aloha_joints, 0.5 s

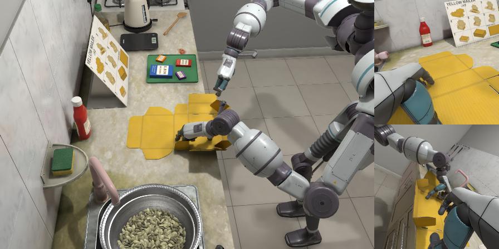R joints 79 70 -77 129 67 -35 -2, 561 -149 1004, 24 13 -96, 44 87 22, 32, tips 23 22 136, 24 95 139, 9 54 93. L joints 48 31 -37 109 34 -71 49, 704 52 918, -2 -37 -93, -100 5 0, 86, tips 22 15 150, 22 -128 153, 9 -54 92. Torso joints 515. Base. Camera 842 1146 2112, -7 -70 -71, -100 9 1
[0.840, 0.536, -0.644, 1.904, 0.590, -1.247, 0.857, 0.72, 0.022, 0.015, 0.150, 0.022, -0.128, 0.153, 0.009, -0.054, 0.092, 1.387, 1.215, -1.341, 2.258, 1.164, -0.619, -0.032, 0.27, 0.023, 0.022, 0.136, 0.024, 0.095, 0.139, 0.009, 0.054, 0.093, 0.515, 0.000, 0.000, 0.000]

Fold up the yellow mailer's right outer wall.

[0.822, 0.531, -0.652, 1.892, 0.569, -1.223, 0.858, 0.60, 0.019, 0.008, 0.151, 0.021, -0.112, 0.156, 0.009, -0.054, 0.093, 1.195, 1.297, -1.249, 2.300, 0.695, -0.511, 0.557, 0.27, 0.024, 0.022, 0.137, 0.024, 0.095, 0.139, 0.009, 0.054, 0.093, 0.515, 0.000, 0.000, 0.000]
